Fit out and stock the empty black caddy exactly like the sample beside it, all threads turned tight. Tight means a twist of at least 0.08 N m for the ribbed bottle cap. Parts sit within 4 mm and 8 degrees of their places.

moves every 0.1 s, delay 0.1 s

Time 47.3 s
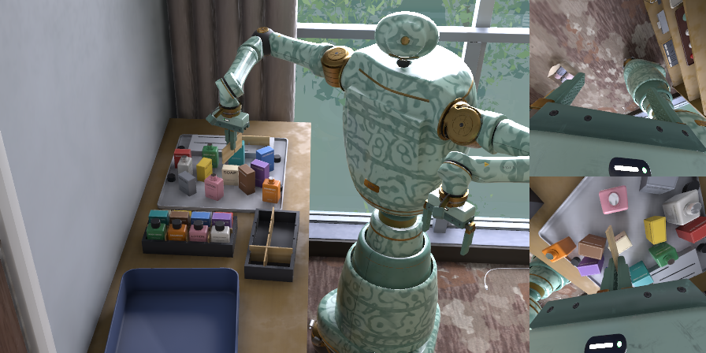C534 R470799726500600501411500545003e496736792 L609783591499600500436499577110e681722588

R510499477500481500500
R510499477499482500500
R510500477500482500500
R509500478500481500500
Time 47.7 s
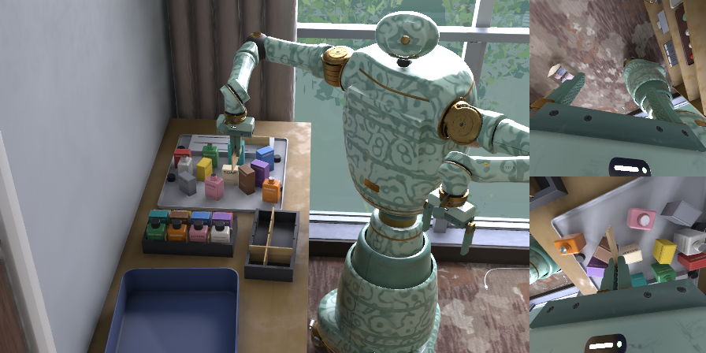C534 R475799715500600501402500517003e491737785 L609783591499600500436499577110e681722588

R510499478500481500500
R510499477500482500500
R510499477500482500500
R510499477499482500500
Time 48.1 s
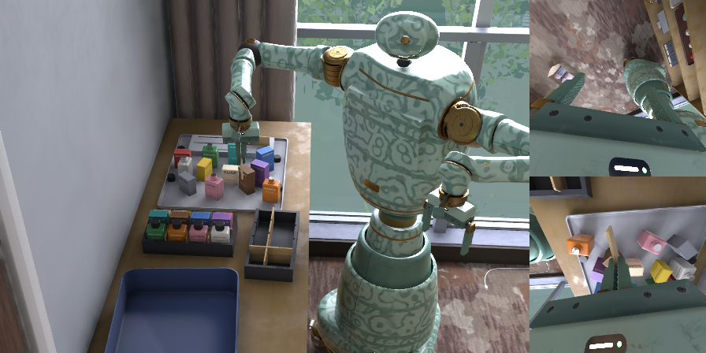C534 R479799705500600501401500489003e485739776 L609783591499600500436499577110e681722587

R510499477499481500500
R510500478500481500500
R510500478500482500500
R510499478500482500500
